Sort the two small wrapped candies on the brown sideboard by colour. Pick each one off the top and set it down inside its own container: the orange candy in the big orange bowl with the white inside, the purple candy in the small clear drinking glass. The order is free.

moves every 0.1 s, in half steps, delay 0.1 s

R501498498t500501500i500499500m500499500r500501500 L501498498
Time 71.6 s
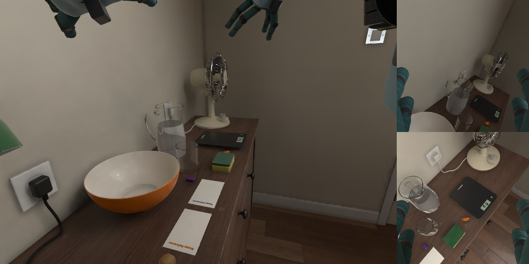C521 R540487430469573561593510536112t519434631i519566631m481566631r481434631e629472398 L465482342483507598593469519111t519566631i519434631m481434631r481566631e481503215

R499504502500502500500t500512500i500488500m500488500r500512500
R492514509500504500500
R482532518500508500500t500511500i500489500m500489500r500511500
R475554527498514499500t500511499i500490499m500490499r500510499
R470578526498522499500t500511500i500489500m500489500r500511500 L501500498
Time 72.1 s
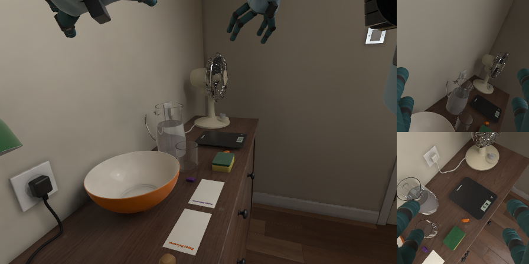C521 R538490432471573561594510533090t519447631i519553632m481553632r481447632e627472399 L465482342483507598593469519111t519566631i519434631m481434631r481566631e481503215

R472600519497528497500t500511500i500489500m500489500r500511500
R476612509497534497500t500512500i500489500m500489500r500511500
R482616501495538497500t500512500i500489500m500489500r500511500
R485614500495540497500t500512500i500489500m500489500r500511500
R487612500495542497500t500507500i500488500m500488500r500512500
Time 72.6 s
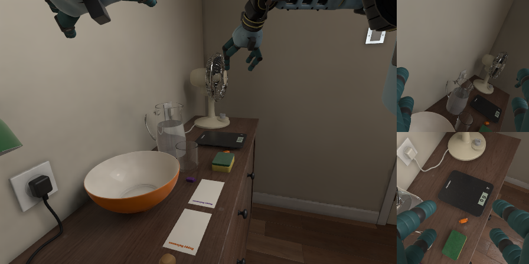C521 R532513437487576564599508510056t519466631i519538631m481538631r481462631e617472407 L465482342483507598593469519111t519566631i519434631m481434631r481566631e481503215

R486608502494542495500t500505500i500490500m500490500r500510500
R485604505494542495500t500504500i500495500m500495500r500505500
R481602508494542495500t500505499i500493498m500493498r500507498
R480604510496542495500t500515496i500480494m500480494r500520494
R478608511496540495500t500501500i500499500m500499500r500501500
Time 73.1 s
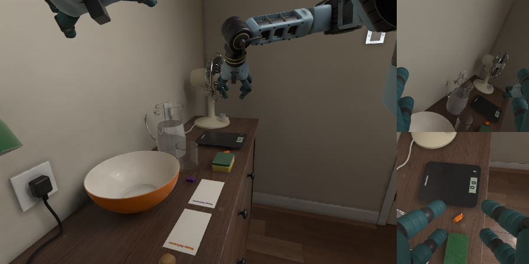C521 R528539439512579560597504474028t519478630i519522630m481522630r481478630e597484416 L465482342483507598593469519111t519566631i519434631m481434631r481566631e481503215

R477610513495540497500t500496501
R477614515495538497500e423560501
R477616515496534499500
R477610515498526499500t500499500
R482602516500518500500
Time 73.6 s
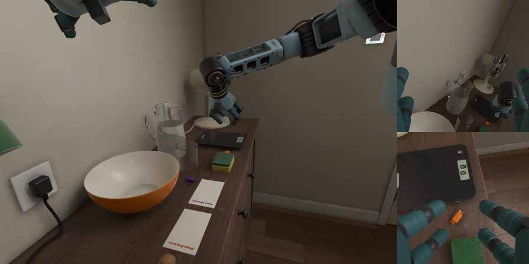C521 R524562442529581551587500450035t519474631i519525631m481525631r481475631e583495416 L465482342483507598593469519111t519566631i519434631m481434631r481566631e481503215

R490584514500510500500
R497562511
R502536508
R501516504
R500504500
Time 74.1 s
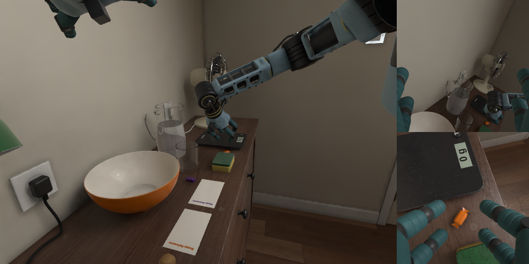C521 R522577445533581549583499445036t519474631i519526631m481526631r481474631e575503414 L465482342483507598593469519111t519566631i519434631m481434631r481566631e481503215

hold
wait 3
R503496497
hold
hold
hold
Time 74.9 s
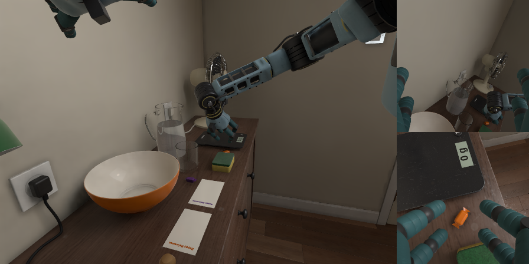C521 R522577445533581549583500445036t519474631i519526631m481526631r481474631e575503414 L465482342483507598593469519111t519566631i519434631m481434631r481566631e481503215

R502510501500502500500
R504526507500504500500
R508542512500506500500
R509550516501506502500
R512550517501506502500
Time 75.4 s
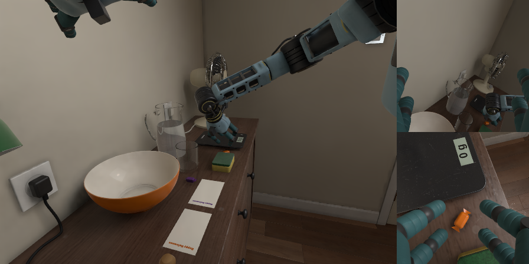C521 R523582447534581548582499443036t519474631i519526631m481526631r481474631e574505413 L465482342483507598593469519111t519566631i519434631m481434631r481566631e481503215

R511544515
R512538513
R511530509t500506500i500494500m500494500r500506500
R508520506t500512500i500488500m500488500r500512500
Rt500512500i500488500m500488500r500512500
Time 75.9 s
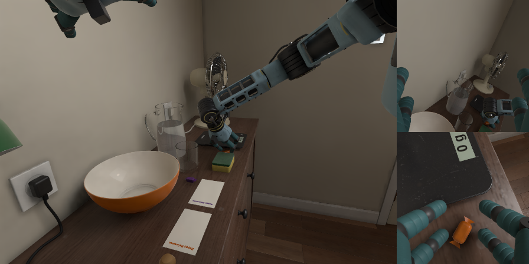C521 R525592450535581547581500441030t519477631i519523631m481523631r481477631e572509411 L465482342483507598593469519111t519566631i519434631m481434631r481566631e481503215

Rt500502499i500496499m500496499r500504499
R501500498t500505498i500491497m500490497r500510497
Rt500507497i500487495m500487495r500513495
Rm500487495r500513495
hold
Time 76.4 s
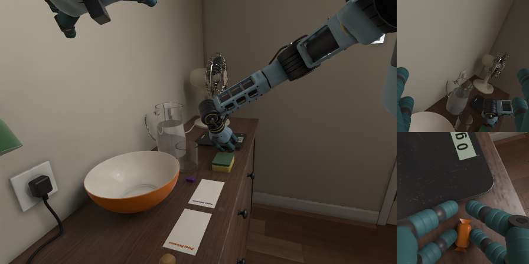C521 R525593451534581547581500441002t519489629i519508628m481515631r481486631e571509411 L465482342483507598593469519111t519566631i519434631m481434631r481566631e481503215

R501496496m500488495
R498488494i500498499
R495476491t500496502i500507503m500496499r500503499
R492464486
R490456482t500498501i500504501m500494498r500506498
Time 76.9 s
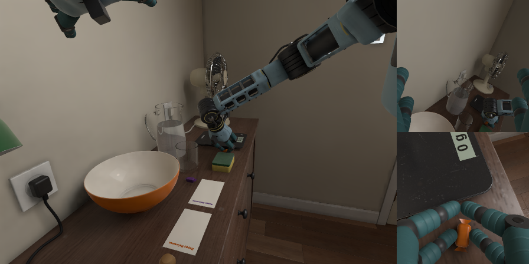C521 R525591450534581547581500441002t519489629i519507628m481515631r481485631e572509411 L465482342483507598593469519111t519566631i519434631m481434631r481566631e481503215

R487448479500496500500t500503499i500496498m500489496r500511496
R484440476499492498500t500505498i500493497m500487495r500513495
R478432469499484498500
R469424459498476499500
R460420450498466499500
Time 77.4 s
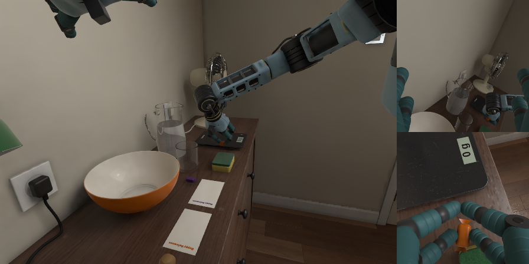C521 R521578445531581549585500447000t519491629i519505627m481515631r481486630e574505413 L465482342483507598593469519111t519566631i519434631m481434631r481566631e481503215

R451420444498460499500t500496501i500506502m500496498r500503499
R448430440498456499500
R446442439496456499500t500498501i500504501m500494498r500505498
R446454441496458499500t500503499i500496498m500489496r500511496
R447462443498458499500t500504498i500493497m500487495r500512495
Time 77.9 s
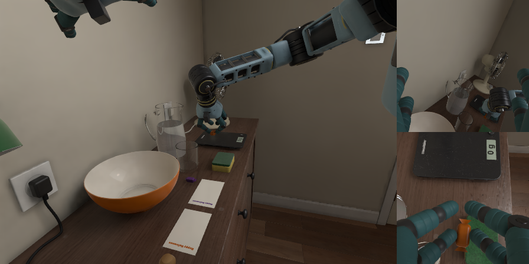C521 R510563433515582555597499475005t519488629i519510629m481515631r481485631e575500415 L465482342483507598593469519111t519566631i519434631m481434631r481566631e481503215

R447470443498458499500
R446476441498458499500i500497499
R446482439496458499500t500501500
R446486439496456501500t500496502i500506503m500496499r500503499
R443486438496456501500
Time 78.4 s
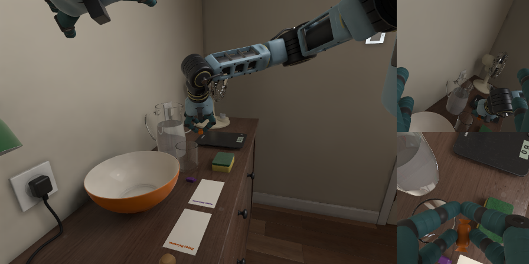C521 R497558420499583555600498506000t519491628i519505627m481515631r481486630e570500414 L465482342483507598593469519111t519566631i519434631m481434631r481566631e481503215

R443488436496456501500t500499500i500501500m500492497r500508497
R440488435496454499500t500504498i500495497m500487495r500512495
R440490435498454501500i500494497e464500490
R438492433498454501500t500503499
R435496432496454501500r500512496
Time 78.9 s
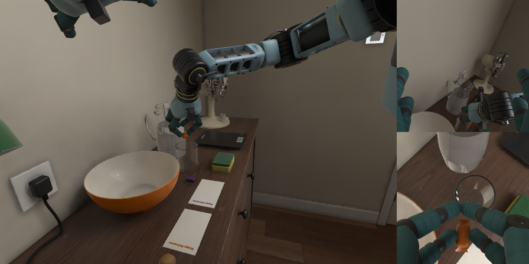C521 R483556407481585549592498540000t519491628i519505627m481514631r481486630e564502412 L465482342483507598593469519111t519566631i519434631m481434631r481566631e481503215

R433500431496454499500t500501500
R430506427496454499500t500496502i500506503m500496499r500503499
R424516423496456501500
R419526420496456501500t500498501i500504501m500494498r500506498
R418538424496462501500t500503499i500496498m500489496r500511496
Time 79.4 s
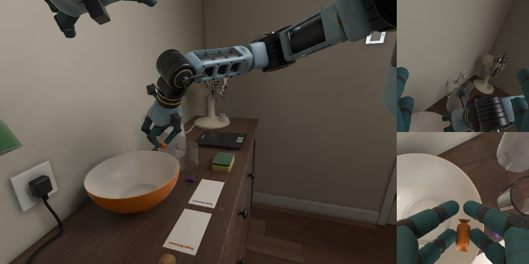C521 R467557391466586538573498568005t519488630i519509629m481515631r481485630e554503408 L465482341483507598593469519111t519566631i519434631m481434631r481566631e481503215

R425544433496470501500t500505498i500493497m500487495r500513495
R443542449499482502500
R462534465t500502499i500497499m500488495
R482520481
Rt500495501i500506502m500496498r500503499
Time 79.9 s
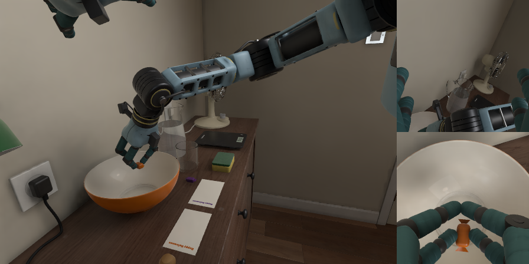C521 R453566379461587531561499580000t519491628i519505627m481514631r481486630e542508399 L465482341483507598593469519111t519566631i519434631m481434631r481566631e481503215

R499502498t500495502
Rt500498501i500503501m500494498r500505498
Rt500503499i500496499m500489496r500511496
Rt500505498i500493497m500487495r500512495
hold
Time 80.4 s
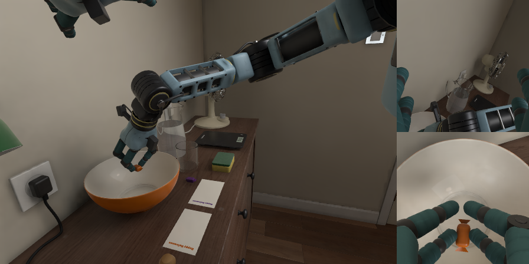C521 R453567378460586531561500580000t519490629i519506628m481514631r481486630e541508398 L465482341483507598593469519111t519566631i519434631m481434631r481566631e481503215

hold
R504500501r500512496
Rt500496502i500506503m500496499r500503499
hold
Rt500498501i500504502m500494498r500506498
Rt500503499i500496498m500489496r500511496
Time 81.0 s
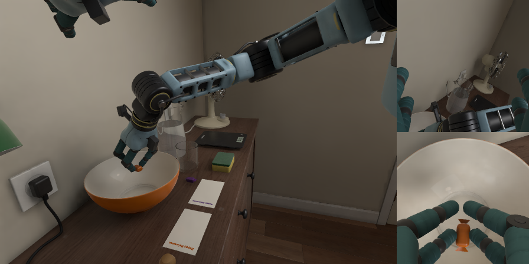C521 R453567378460586531561500580005t519488630i519509629m481515631r481485630e541508398 L465482341483507598593469519111t519566631i519434631m481434631r481566631e481503215

Rt500505498i500493497m500487495r500513495
R500506500t500504498i500494497
R499520502m500488495
R495546506t500498501i500502501m500492497r500508498
R492574507t500495502i500506503m500496499r500503499
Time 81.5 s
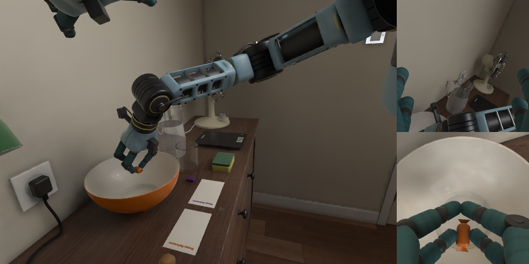C521 R452569379460586531561500579000t519491628i519505627m481514631r481486630e541509397 L465482341483507598593469519111t519566631i519434631m481434631r481566631e481503215

R488588510
R490590509t500500499i500501500m500492497r500508497
R492576509t500505498i500494497m500487495r500513495
R495558504
R499536502t500502499i500497498m500490496r500510496
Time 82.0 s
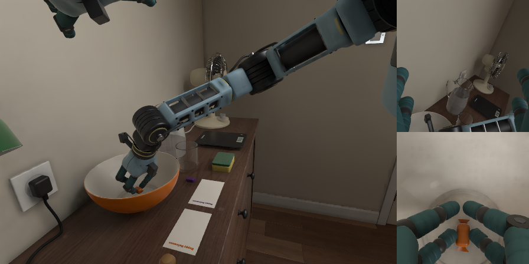C521 R450587381461587531561500579000t519490629i519506628m481514631r481486631e539515392 L465482341483507598593469519111t519566631i519434631m481434631r481566631e481503215

R501520502t500493501i500507501m500498498r500502498
Rt500486502i500517503m500508500r500492500
Rt500485503i500519504m500511501r500489501
R501500498m500511501r500488501
Rm500506501r500493501
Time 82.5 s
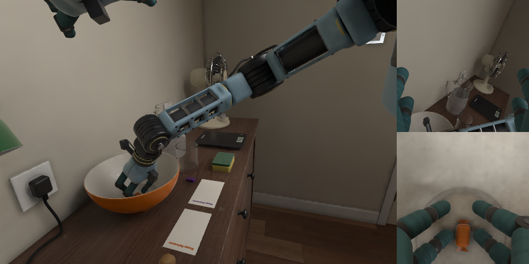C521 R449591381460586531561500579027t519477631i519520630m481522631r481478631e539517390 L465482341483507598593469519111t519566631i519434631m481434631r481566631e481503215

Rt500498500m500503500r500498500
R502498499
R502494499
R504488499
R504482499
R506476498
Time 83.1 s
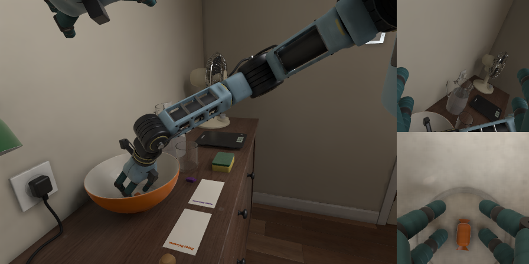C521 R449590381460586531561500580034t519474631i519525631m481526631r481474631e539517390 L465482341483507598593469519111t519566631i519434631m481434631r481566631e481503215

R506470498t500502499i500497499m500497499r500503499
R507464496t500505499i500492498m500491498r500508498
R509458495500498500500t500501500i500498500m500498500r500502500
R513448494500496500500t500504500i500494499m500494499r500505499
R515440495500496500500t500500501i500499500m500499500r500500501
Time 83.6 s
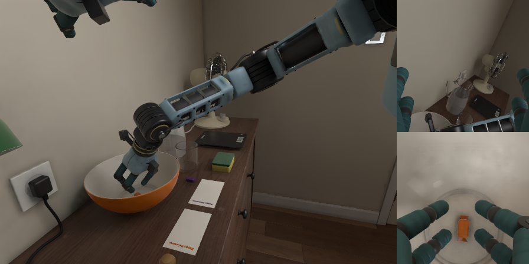C521 R451583380460586530560500580027t519477631i519521630m481521630r481479630e540514393 L465482341483507598593469519111t519566631i519434631m481434631r481566631e481503215

R520434496502494501500t500504499i500494499m500494499r500506499
R527434498502494501500t500501500i500499500m500499500r500501500
R534434500502492501500i500502501m500502501r500499501
R541438504502492501500t500499501i500504501r500497501
R549444508502490501500
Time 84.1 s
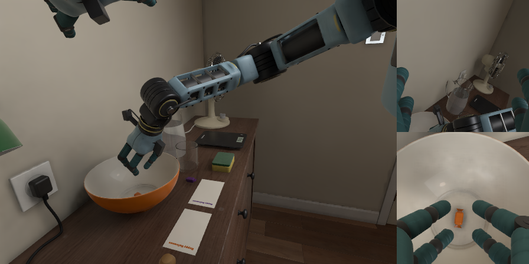C521 R456569380457585529556500583023t519480631i519519630m481519631r481481630e544509400 L465482341483507598593469519111t519566631i519434631m481434631r481566631e481503215

R554450513502490501500
R558454514502490501500
R563464516502490501500
R567476519504490501500
R569488521504490501500
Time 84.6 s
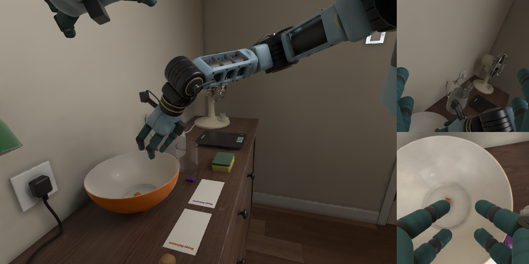C521 R468559383453584528549499587026t519479631i519521631m481521631r481479631e555504408 L465482341483507598593469519111t519566631i519434631m481434631r481566631e481503215

R570494523502490501500
R568498523502490501500
R566502524502492501500
R563506523502492499500
R561510523502492499500
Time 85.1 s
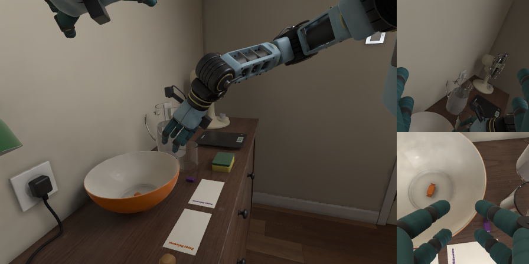C521 R482558388450582526543497590026t519479631i519521631m481521631r481479631e571499414 L465482341483507598593469519111t519566631i519434631m481434631r481566631e481503215

R560514526502492501500
R558518526502494501500
R552526526502494501500
R542534523
R529536520502496499500
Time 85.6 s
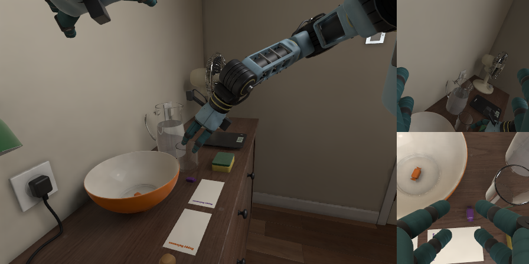C521 R494562394448581525538496592026t519479631i519521631m481521631r481479631e585494416 L465482342483507598593469519111t519566631i519434631m481434631r481566631e481503215

R519536515
R508530512500498500500
R500526508
R497518503
hold
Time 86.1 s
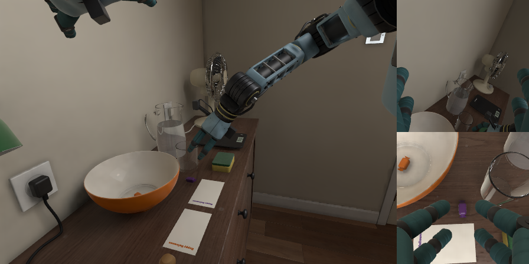C521 R497569397447581524537496593026t519479631i519521631m481521631r481479631e588494416 L465482342483507598593469519111t519566631i519434631m481434631r481566631e481503215

hold
hold
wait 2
R496510501
R492524502
R487540504
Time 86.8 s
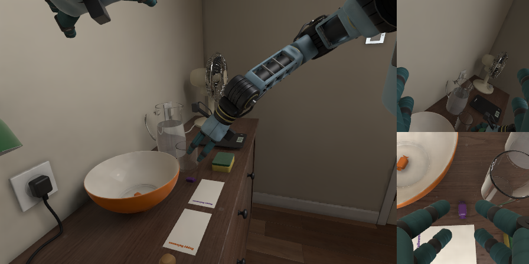C521 R496572397447581524537496593026t519479631i519521631m481521631r481479631e587496416 L465482342483507598593469519111t519566631i519434631m481434631r481566631e481503215

R483548505502502499500
R481550508
R483546507
R485540507501502502500e473520494
R487536504
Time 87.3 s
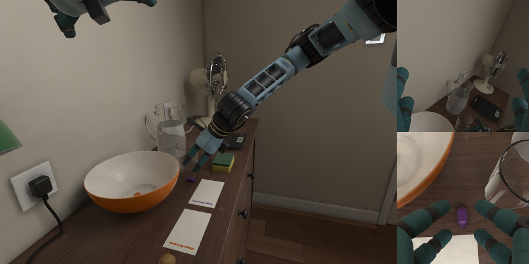C521 R492581399448581525537495593026t519479631i519521631m481521631r481479631e582501415 L465482342483507598593469519111t519566631i519434631m481434631r481566631e481503215

R487532504
R489532503
R491528505
R491526505
R493524504
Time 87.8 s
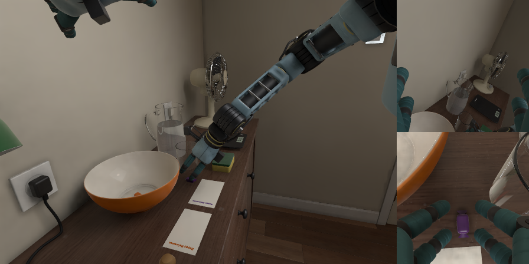C521 R489589401447581526538495592026t519479631i519521631m481521631r481479631e578505414 L465482342483507598593469519111t519566631i519434631m481434631r481566631e481503215

R492522502t500505500i500496500m500495500r500504500
R494516502
Rt500506500i500496500m500495500r500504500
R499502498t500505500i500496500m500495500r500504500
Ri500496500m500496500r500504500
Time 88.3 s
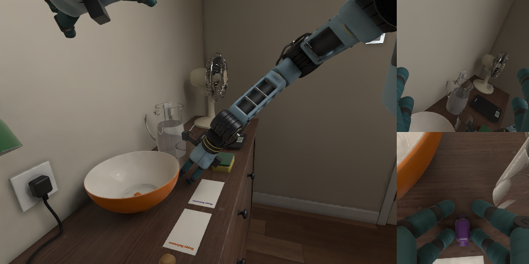C521 R487593401447581526538496592016t519485631i519517631m481516631r481483631e576507412 L465482342483507598593469519111t519566631i519434631m481434631r481566631e481503215

Rt500501500i500499500m500499500r500501500
Rt500503498i500496498m500494497r500505498
Rt500506497i500491496m500489495r500510496
R502498499t500507497i500489496m500487495r500512495
R506488498i500492497
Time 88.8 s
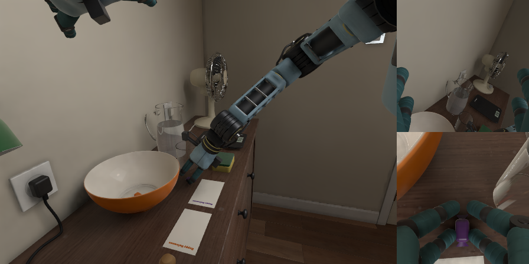C521 R487593401447581526538496592003t519491629i519510629m481514630r481485631e576507412 L465482342483507598593469519111t519566631i519434631m481434631r481566631e481503215

R511478495
R514470492499502498500t500499500i500502500m500493497r500508497
R514468492t500496501i500506502m500497499r500503499
R516464491499504498500
R519462492499506498500t500500501i500500501m500492497r500508497
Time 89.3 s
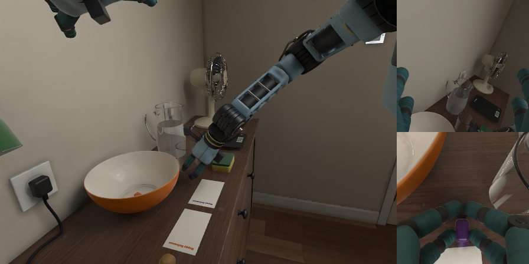C521 R490587400448582526539495592004t519490629i519510629m481514631r481484631e578504414 L465482342483507598593469519111t519566631i519434631m481434631r481566631e481503215

R522458491497508497500t500504498i500494497m500488495r500512495
R524452491495510497500t500505498i500493497
R528442489494514495500
R528434496494518495500t500501500
R517428520492522494500t500496502i500506502m500497499r500503499
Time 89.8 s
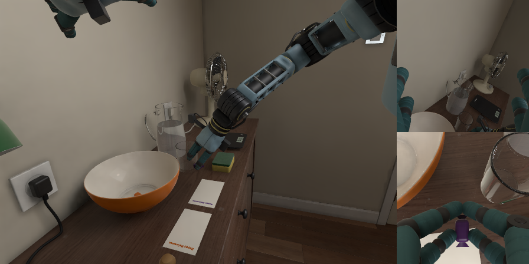C521 R495576399453584528547497588000t519493628i519507627m481513630r481485630e583499415 L465482342483507598593469519111t519566631i519434631m481434631r481566631e481503215

R502426548491524492500
R482436570491524492500t500498501i500503502m500495499r500505499
R469448578492520494500t500503499i500496499m500490497r500510497
R469466570494514495500t500505498i500493497m500488495r500512495
R476478551t500504498
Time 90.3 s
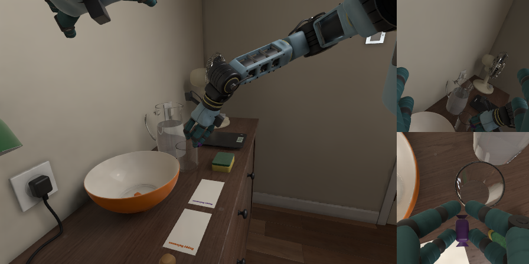C521 R493564411461587529560500580001t519492629i519509629m481514631r481485631e585494416 L465482342483507598593469519111t519566631i519434631m481434631r481566631e481503215

R486488529
Rt500498501i500501501m500493498r500507498
Rt500496502i500506502m500497499r500503499
hold
R501498498t500500499i500501500m500492497r500508497
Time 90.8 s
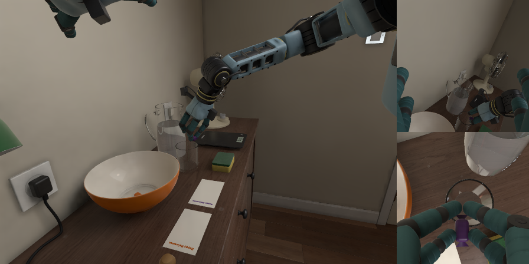C521 R490562416462588529561500579002t519491630i519509628m481514631r481484631e583494416 L465482342483507598593469519111t519566631i519434631m481434631r481566631e481503215

Rt500504498i500494498m500488495r500512496
hold
Rr500512496
R501498496
Rt500499500i500502500m500493497r500508497
